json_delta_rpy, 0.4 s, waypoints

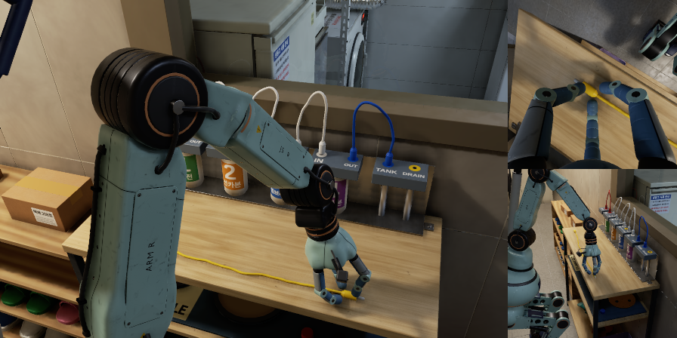R 317 -235 19, -1 -31 -95, 4 95 -31, 25, tips 0 -20 146, 18 10 147, -18 10 146. Base. Camera -277 -303 718, 76 31 -57, 34 -94 -5

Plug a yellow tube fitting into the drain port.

{"arm": {"position": {"x": -0.4, "y": -5.1, "z": -2.2}, "rotation": {"roll": 0.1, "pitch": 0.0, "yaw": -0.1}, "thumb": {"thumb_x": 0.0, "thumb_y": -1.0, "thumb_z": 1.0}, "index": {"index_x": -0.7, "index_y": -0.4, "index_z": 0.3}, "middle": {"middle_x": -0.3, "middle_y": 0.2, "middle_z": 0.1}}, "base": {"forward": 0.5, "left": -0.1, "turn_left": 0.0}}
